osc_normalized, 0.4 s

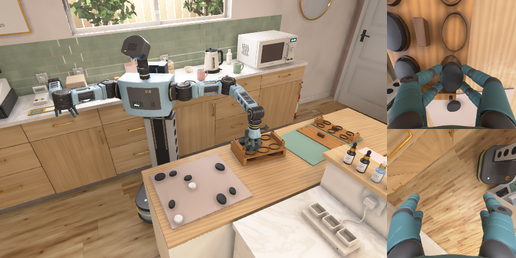R 78 -591 182, 0 0 -100, 0 100 0, 112, tips 19 -66 131, 19 66 131, -19 66 131, -19 -66 131. L 214 641 105, 0 0 -100, 90 43 0, 30, tips 19 23 130, 19 -23 130, -19 -23 131, -19 24 131. Base. Camera 1302 514 916, -83 -16 -54, -16 99 -4

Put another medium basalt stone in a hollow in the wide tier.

[0.000, 0.000, 0.000, 0.000, 0.000, 0.000, -1.00, 0.000, 0.000, 0.000, 0.000, 0.000, 0.000, 0.000, 0.000, 0.000, 0.000, 0.000, 0.000, -0.002, -0.007, -0.040, 0.000, 0.000, 0.000, 0.72, 0.000, 0.000, 0.000, 0.000, 0.000, 0.000, 0.000, 0.000, 0.000, 0.000, 0.000, 0.000, 0.000, 0.000, 0.000]
